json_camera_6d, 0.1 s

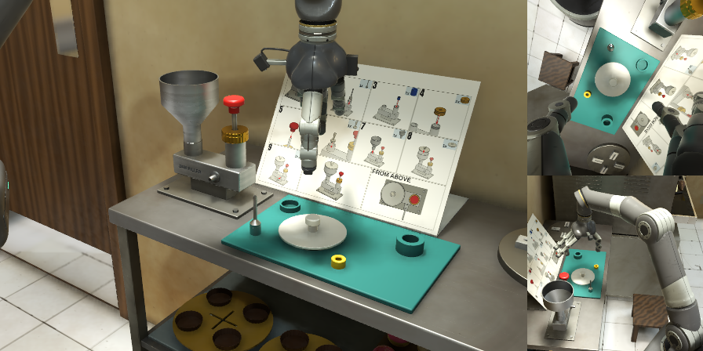R 89 -60 1008, 2 89 46, 20 -45 87, 131, tips 0 -78 176, 30 124 157, 0 76 178, -30 124 157. Base. Camera 562, -1 -91 -41
{"arm": {"position": [0.089, -0.060, 1.008], "rotation": [-0.979, -0.076, 0.189, 0.203, -0.452, 0.869], "gripper": 0.131, "thumb": [0.000, -0.078, 0.176], "index": [0.030, 0.124, 0.157], "middle": [0.000, 0.076, 0.178], "ring": [-0.030, 0.124, 0.157]}, "base": [0.000, 0.000, 0.000]}

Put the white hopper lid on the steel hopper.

{"arm": {"position": [0.088, -0.046, 1.015], "rotation": [-0.979, -0.076, 0.189, 0.203, -0.453, 0.868], "gripper": 0.110, "thumb": [0.000, -0.069, 0.176], "index": [0.030, 0.124, 0.157], "middle": [0.000, 0.064, 0.178], "ring": [-0.030, 0.124, 0.157]}, "base": [0.000, 0.000, 0.000]}
